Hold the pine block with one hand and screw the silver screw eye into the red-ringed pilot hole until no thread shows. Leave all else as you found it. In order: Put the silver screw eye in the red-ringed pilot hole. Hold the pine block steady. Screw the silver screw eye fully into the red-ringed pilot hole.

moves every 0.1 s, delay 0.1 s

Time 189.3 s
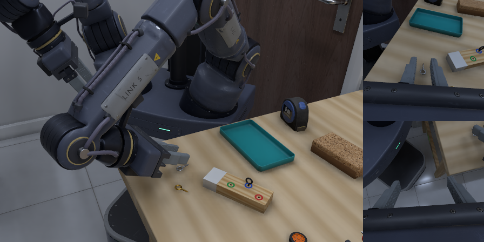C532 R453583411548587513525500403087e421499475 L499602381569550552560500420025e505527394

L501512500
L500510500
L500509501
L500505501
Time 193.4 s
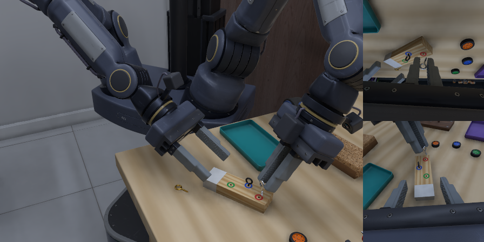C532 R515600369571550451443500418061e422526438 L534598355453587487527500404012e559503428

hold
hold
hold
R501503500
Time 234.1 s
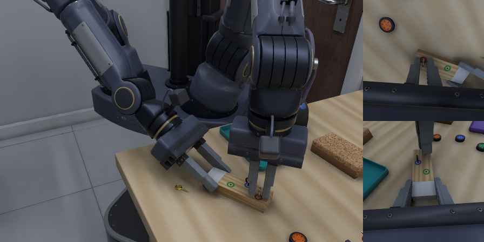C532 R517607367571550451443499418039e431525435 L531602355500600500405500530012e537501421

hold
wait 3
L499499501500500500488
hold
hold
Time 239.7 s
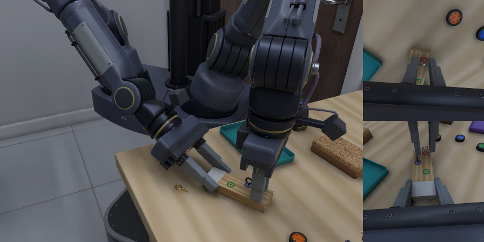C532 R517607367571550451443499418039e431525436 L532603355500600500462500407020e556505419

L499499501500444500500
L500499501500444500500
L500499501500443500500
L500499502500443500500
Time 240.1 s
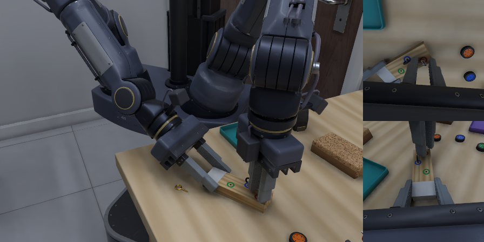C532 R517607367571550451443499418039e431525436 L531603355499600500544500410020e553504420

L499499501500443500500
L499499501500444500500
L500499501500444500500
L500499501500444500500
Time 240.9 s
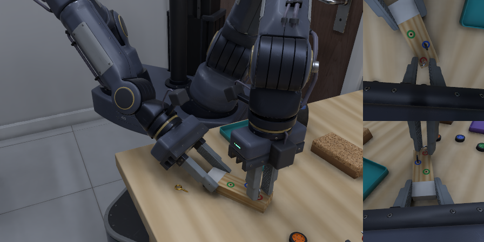C532 R517607367571550451443499418039e431525436 L532603355500600500585500553020e548503420

L500499501500443500500
L500499502500443500500
L499499502500443500500
L499499501500442500500
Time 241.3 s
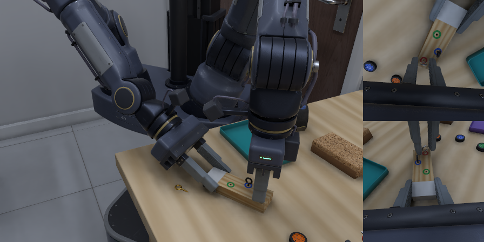C532 R517607367571550451443499418039e431525436 L532603355500600500518500598020e544502420

L500499501500444500500
L500499501500443499500
L499499501500444499492
L499499501499442500500e492499500
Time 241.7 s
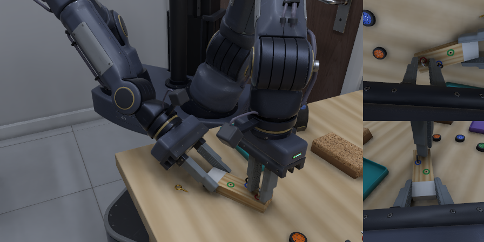C532 R517607367571550451443499418039e431525436 L532603355500600501439500579020e540501420

L500499502499456500500
L500499502500477500500
hold
hold
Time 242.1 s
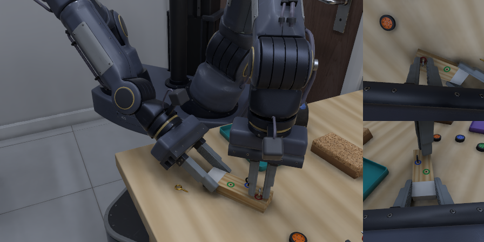C532 R517607367571550451443499418039e431525435 L531603355500600500404500529012e538501421

hold
hold
hold
L500499501500500500488
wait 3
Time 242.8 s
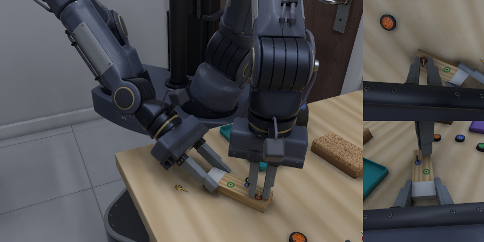C532 R517607367571550451443499418039e431525435 L532603355500600501404500528012e538501420

hold
hold
L499499501499513500500
L499499501499534500500
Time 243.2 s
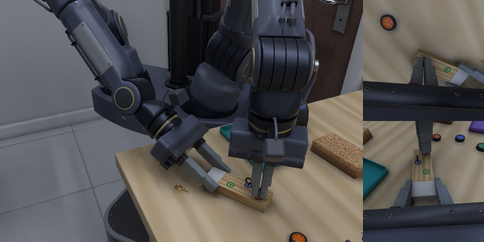C532 R517607367571550451443499418039e432525436 L532603355500600501405500530003e538501420

L500499501500550500500
L500499501500555500500
L499499501500557500500
L499499502500556500500
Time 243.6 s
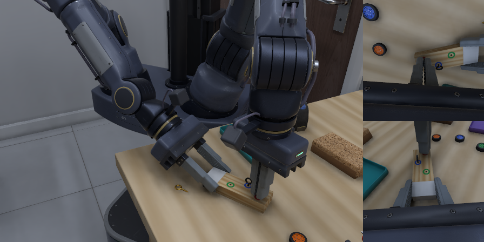C532 R517607367571550451443499418039e432525436 L532603355500600500448500585003e541501420

L499499501500556500500
L500499501500555500500
L500499501500557500500
L500499502500557500500
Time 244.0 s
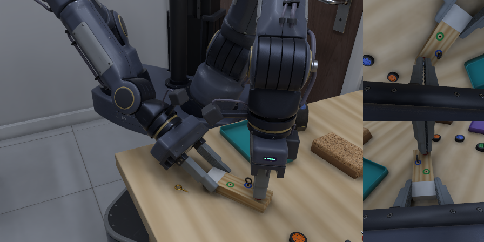C532 R517607367571550451443499418039e432525436 L532603355501600500526500597003e545502420

L499499502500556500500
L499499501500556500500
L499499501500556500500
L499499501500556500500
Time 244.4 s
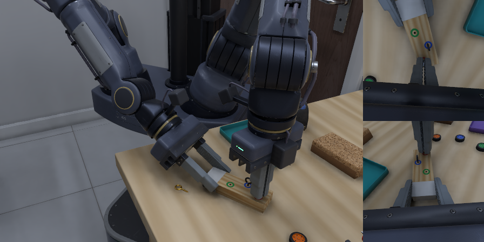C532 R517607367571550451443499418039e432525436 L532603355500600499589500546003e548502420

L499499501500556500500
L499499501500557500500
L500499501500556500500
L500499502500556500500
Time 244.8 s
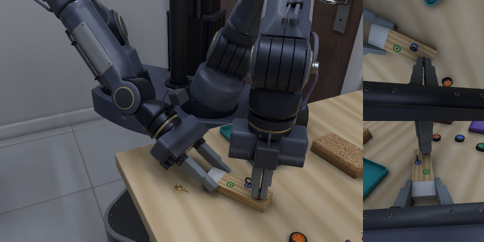C532 R517607367571550451443499418039e432525436 L531603355500600499594500466003e550503420

L499499501500555500500
L499499501500556500500
L499499501500557500500
L500499502500557500500
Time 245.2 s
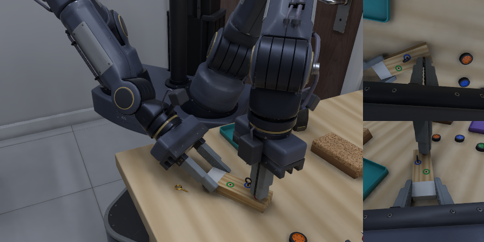C532 R517607367571550451443499418039e432525436 L531603355499600500540500408003e553504419

L500499502500556500500
L499499501500556500500
L499499501500555500500
L499499501500556500500
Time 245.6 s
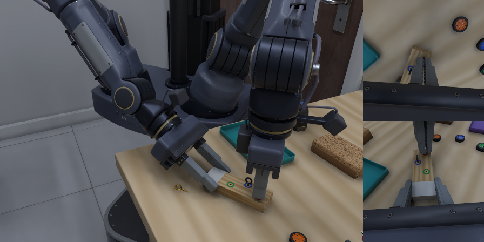C532 R517607367571550451443499418039e431525436 L531603355500600501459500409003e555505419

L500499502499555500500
L500499501499557500500
L500499501500549500500
L499499501500536500500
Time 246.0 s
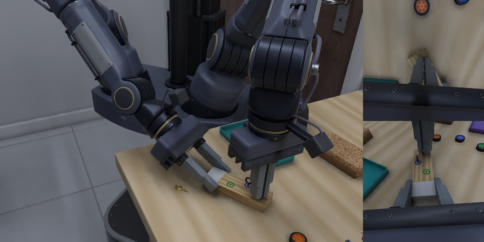C532 R517607367571550451443499418039e432525436 L532603355500600500406500467003e558506419

L499499501500523500500
hold
L500499502
L500499502500501500500
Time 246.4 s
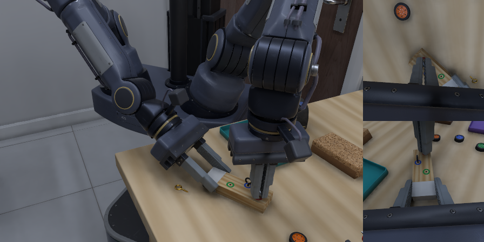C532 R517607367571550450443499418039e432525436 L531603355500600500400500493003e559507418

hold
hold
L500499501500501500518
hold
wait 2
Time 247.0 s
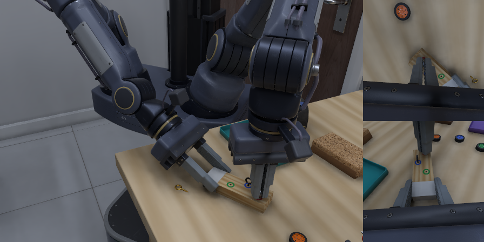C532 R517607367571550450443499418039e432525436 L532603355500600500400500493003e559507418

hold
hold
R500499501500500499525 L499495501
L499489501
R499499501 L502479501500500500509
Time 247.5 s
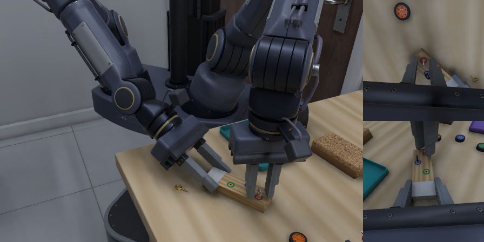C532 R518607367571550451443500418039e431526435 L532603355500600501400500494021e559506419

L509469501
L515462501500500500524
L520458501
R499497502 L519463501500500500521
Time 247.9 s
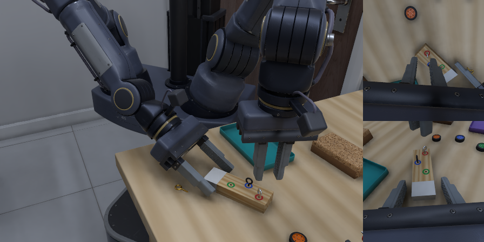C532 R517607367572550451443500418064e431526435 L535591355500600500400500494029e559504424

R497494503 L514475501
R493487506 L507486501
R489479509e477494510
R486473511e472493513 L500498501
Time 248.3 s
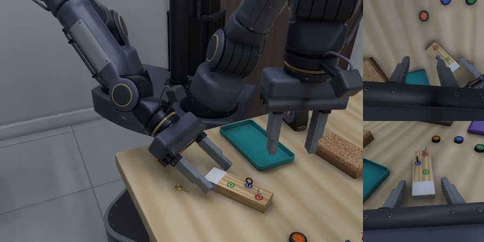C532 R516604368572550451443500418064e429524437 L541580355500600501400500494050e559502429

R485472510e478488517
R488476510e490485518
R493484508e500486515
R496491505e504489510
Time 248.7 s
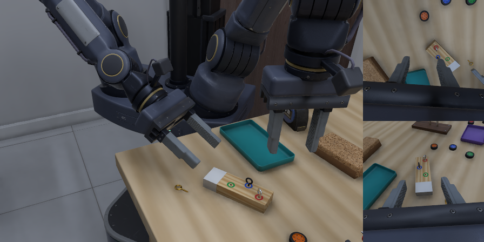C532 R510593372571550451443500418064e420519444 L541579355500600501400500494050e559502429

R498496503e503495504
Re501499500
hold
hold
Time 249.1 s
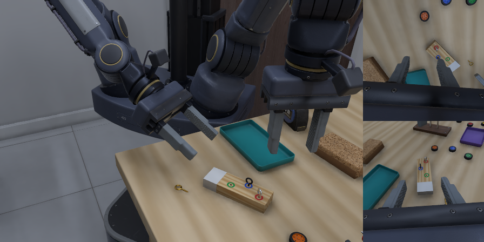C532 R509591373572550451443500418064e421516447 L541579355500600501400500494050e559502429

R500500501
hold
hold
hold
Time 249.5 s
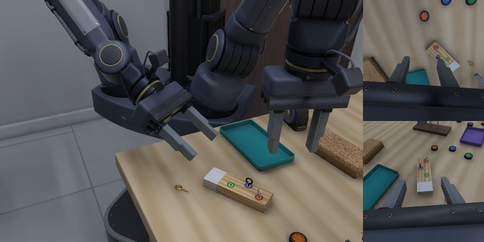C532 R509591373572550451443500418064e421517446 L541579355500600501400500494050e559502429

hold
hold
hold
hold
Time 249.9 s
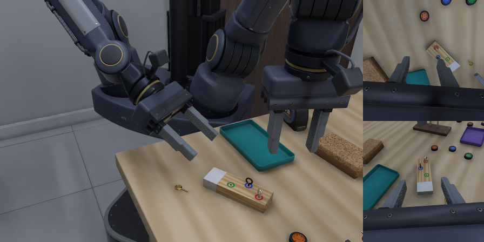C532 R509591373572550451443500418064e421517446 L541579355500600501400500494050e559502429

done
